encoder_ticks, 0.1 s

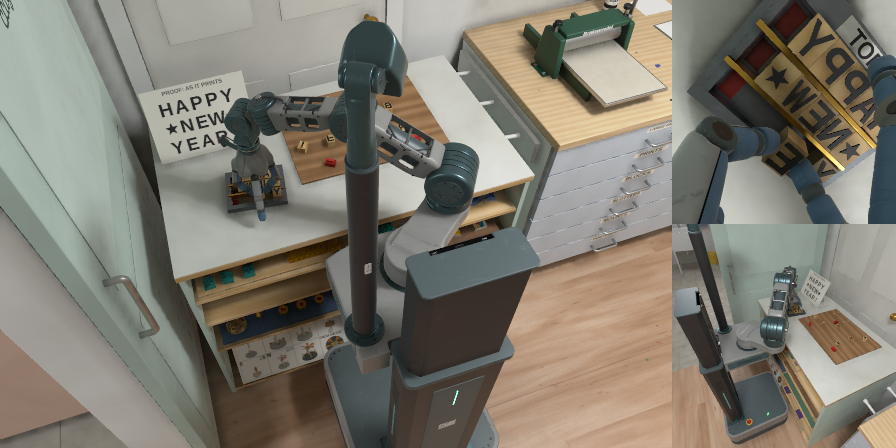R joints 51 -107 54 56 0 70 153, 455 295 48, 0 0 -100, -13 -99 0, 18, tips 0 -18 157, 98 0 156, 0 19 157, -97 0 156. Torso joints 584. Base. Camera -624 350 1206, 60 -15 -78, -30 -95 -5
2629,834,2657,2687,2046,2848,3789,18,0,-18,157,98,0,156,0,19,157,-97,0,156,584,0,0,2048

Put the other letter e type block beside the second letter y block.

2629,836,2664,2689,2046,2838,3788,3,0,-4,150,97,0,156,0,-4,144,-97,0,156,584,0,0,2048
